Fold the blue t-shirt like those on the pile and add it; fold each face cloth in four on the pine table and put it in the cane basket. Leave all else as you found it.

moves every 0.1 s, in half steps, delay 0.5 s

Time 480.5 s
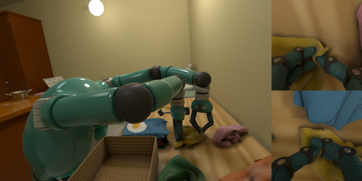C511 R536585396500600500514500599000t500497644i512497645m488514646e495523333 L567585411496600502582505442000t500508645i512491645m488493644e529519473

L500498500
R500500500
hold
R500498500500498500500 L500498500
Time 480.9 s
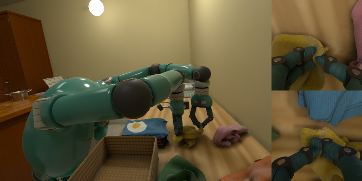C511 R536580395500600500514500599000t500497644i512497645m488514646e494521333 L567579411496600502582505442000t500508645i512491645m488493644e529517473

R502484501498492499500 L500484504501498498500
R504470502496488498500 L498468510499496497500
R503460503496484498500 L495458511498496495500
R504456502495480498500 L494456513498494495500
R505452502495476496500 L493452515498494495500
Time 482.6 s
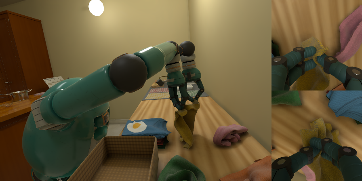C511 R540550396511599490458513590000t500498644i512497645m488513646e493506341 L563549421511599497589489455000t500508645i512492645m488493644e523500490

R508468501492466494500e493480506 L494468519495492491500
R508472501492468494500e496486505 L493472521495492491500
R508474501493470497500e495488502 L491474520497492492500
R508478501495470498500 L492480518498492495500
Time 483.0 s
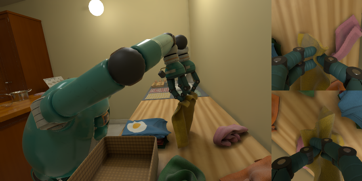C511 R542541397518598489437520575000t500498644i512497645m488513646e493502342 L561540426517598495591482462000t500508645i512492645m488493644e520495496

R506482501494470495500 L494482517496492494500
R506486501494472495500 L494486517496492494500
R506488501495474496500 L493488516498494495500
R506492501495478498500 L493492515498494495500
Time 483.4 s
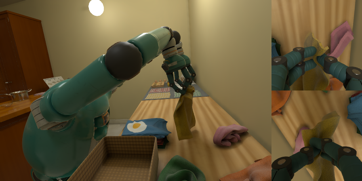C511 R544534397525596489420527553000t500498644i512497644m488513646e491499343 L559533431525597493592475469000t500508645i512492645m488493644e517493502

R506496501495480498500 L494494513498494495500
R504496500497482497500 L497496512498494495500
R503498499497484497500 L496498509498496495500
R503498499498490499500 L498500505
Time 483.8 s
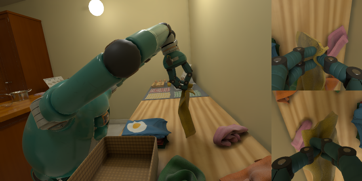C511 R546531397530595490412531536000t500499644i512497644m488513646e491498343 L558530435529596493592470474000t500508645i512492645m488493644e515491507

R502500501
hold
hold
hold
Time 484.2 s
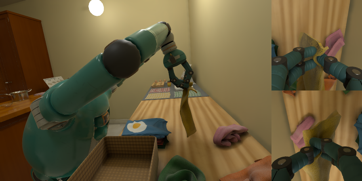C511 R547530397533594492409534522000t500499644i512497644m488512646e490498342 L557529437533594492592466478000t500508645i512492645m488493644e513491510

hold
B500501500
B500505500
B500509500
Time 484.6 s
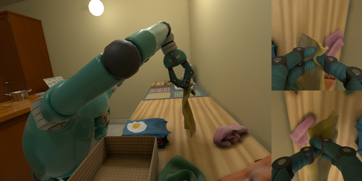C511 R547530398533594492408534521000t500499644i512496644m488512646e491498342 L557529437533594492591466478000t500508645i512492645m488493644e513491511

B499514500
B499518501
B499523501
B499526501
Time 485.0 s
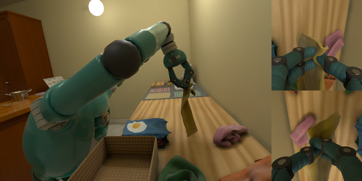C511 R547530398533594492408534521000t500499644i512496644m488512646e491498343 L557529438533594492591466478000t500508645i512492645m488493644e513491511

B498529500
B498532500
B498534501
B498535501
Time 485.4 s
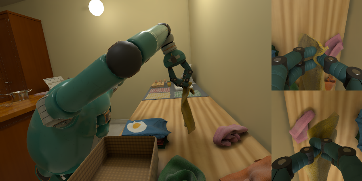C511 R549530406533594492408534521000t500499644i512496644m488512646e492498350 L558529446533594492592466478000t500508645i512492645m488493644e515491519

R500500500 B498536501
B499536501
B499536501
B498536501
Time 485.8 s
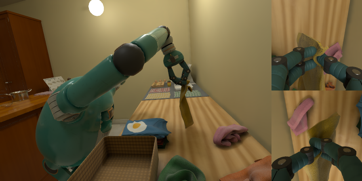C511 R551530420533594492408534521000t500499644i512496644m488512646e495498364 L561529460533594492592466479000t500508645i512492645m488493644e517491533

B498535501
B498532500
B498530500
B499527501
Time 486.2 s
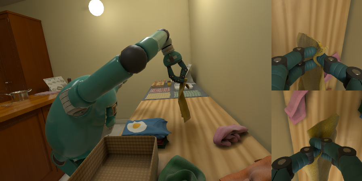C511 R554530436533594492408534521000t500499644i512496644m488512646e498498380 L564529476533594492592466479000t500508645i512492645m488493644e520491549

B499524501
B499520500
B499515500
B500511501
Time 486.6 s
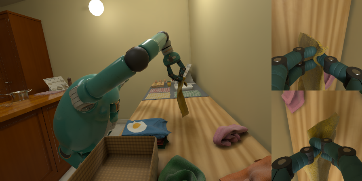C511 R557530451533594492408534520000t500499644i512496644m488512646e501498395 L566529491533594492592466479000t500508645i512492645m488493644e522491564

B500507500
hold
hold
hold
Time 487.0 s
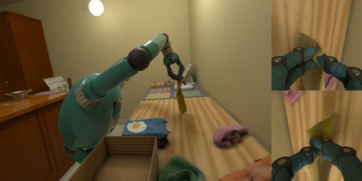C511 R559530461533594492408534520000t500499644i512496644m488512646e503498404 L568529501533594492592466479000t500508645i512492645m488493644e524491573

hold
hold
hold
hold
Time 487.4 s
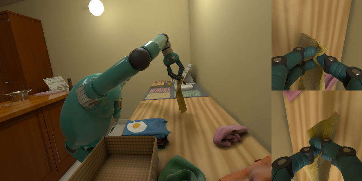C511 R559530462533594493408534520000t500499644i512496644m488512646e503498406 L568529502533594492592466479000t500508645i512492645m488493644e524491575

hold
hold
hold
hold
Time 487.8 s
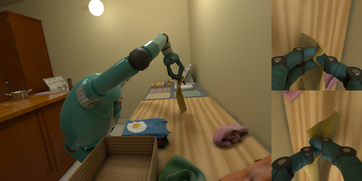C511 R559530462533594493408534520000t500499644i512496644m488512646e503498406 L568529502533594493592466479000t500508645i512492645m488493644e524491574

hold
hold
hold
hold
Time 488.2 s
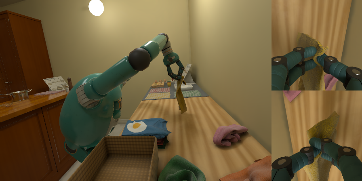C511 R559530462533594493408534520000t500499644i512496644m488512646e503498406 L568529502533594493592466479000t500508645i512492645m488493644e524491575

hold
hold
hold
hold
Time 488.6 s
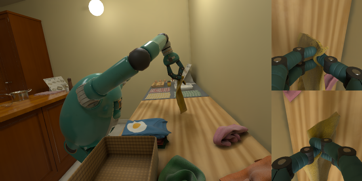C511 R559530462533594493408534520000t500499644i512496644m488512646e503498406 L568529502533594493592466479000t500508645i512492645m488493644e524491575

R517508497499500497500 L517506497499500497500
R534516493500500496500 L535510491
R542524490500502496500 L542516490500500496500
R539526491498502495500 L539518491499502493500
R531530494497500492500 L532522492497502492500
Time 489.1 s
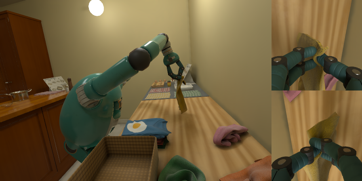C511 R559530462533594493408534520000t500499644i512496644m488512646e503498406 L568529502533594493592466479000t500508645i512492645m488493644e524491575

R524534495497500492500 L524524495497500492500
R512538497499502493500 L512530497499500493500
R500542500501502494500 L500532500498500495500
R483546503 L478538505
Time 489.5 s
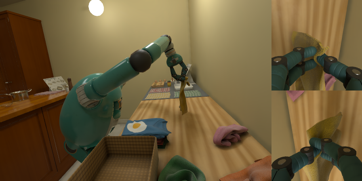C511 R566534460536593492409537521000t500499644i512496644m488512646e505502407 L575532500536593492591463479000t500508645i512492645m488493644e526493572

R468550508e497514481 L462544511
R461550509499500502500 L455546513
R461548509500500504500 L453546512501500503500e494506519
R460546511501500507500 L453546512501500507500e493502516
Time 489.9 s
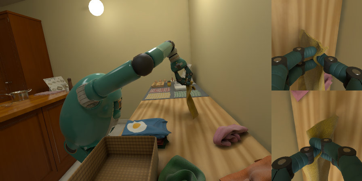C511 R570542459541591490412542521000t500499644i512496644m488512646e506506404 L580538499540591491589459479000t500508645i512492645m488493644e527496573

R457544509501500507500 L451544511501500507500
R456544511501500507500 L450544513501500507500
R456540511501500507500 L450542513503500508500
R456540511501500507500 L450542513503500508500
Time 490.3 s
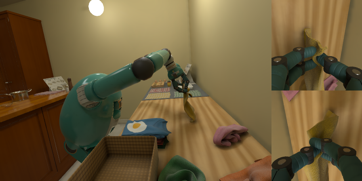C511 R563553461541591490412542521000t500499644i512496644m488512646e506510401 L572547501541591490588458479000t500508645i512492645m488493644e526499579

R456538511501500507500 L451540511501500507500
R458536512501500507500 L453540512501500507500
R458534510503500508500 L455538513503500508500
R461532509502500510500 L456536511502500510500
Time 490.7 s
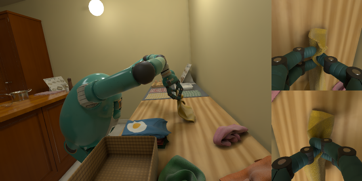C511 R553563463536593492410537522000t500499644i512496644m488512646e506514399 L561557504536593491590463479000t500508645i512492645m488493644e525500582

R464530508502500510500 L458532512502500510500e498502505
R465526509500500509500 L460530511503500508500
R465524509501500507500 L463528510501500507500
R468522508501500507500e502506501 L465526509501500507500
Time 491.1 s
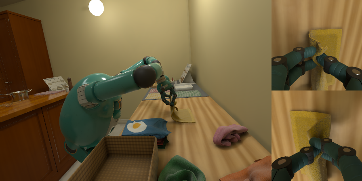C511 R544571466532595493408533522000t500499644i512496644m488513646e506517398 L550566506532595493592467478000t500508645i512492645m488493644e525503585

R471520507501500507500e502502501 L470524508501500507500
R475516506502500505500 L473522507501500507500
R480514506502500505500 L478518505502500505500
R488508503 L486510502
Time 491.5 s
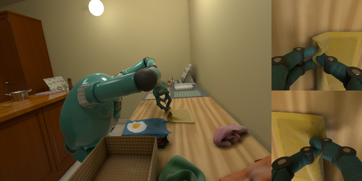C511 R535577468525597494406526522000t500499644i512496644m488513646e507521398 L541574509526596494594474478000t500508645i512492645m488493644e525504586

hold
hold
hold
R508494497499500502500 L512492499501500503500
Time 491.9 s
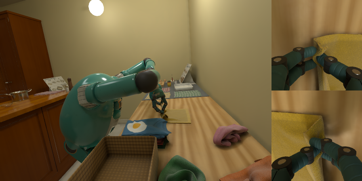C511 R529582469521598495405522523000t500499644i512496644m488513646e508522398 L534579510521598495595478478000t500508644i512492645m488493644e525506586

R515486496500500504500 L521484496500500504500
R522482495502500505500 L529480493501500507500
R526484492501500507500 L534480493501500507500
R530486492501500507500 L539482491501500507500
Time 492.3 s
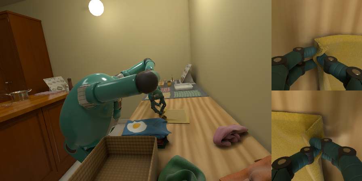C511 R528582469520598495405521523000t500499644i512496644m488513646e508522398 L533580510521598496595479477000t500508644i512492645m488493644e526506586

R533490491503500508500 L543486491503500508500
R536494488502500510500 L549492489502500510500e512498479
R540496485502500510500 L554496487502500510500e514500473
R541498486504500511500 L557498486504500511500e518506469
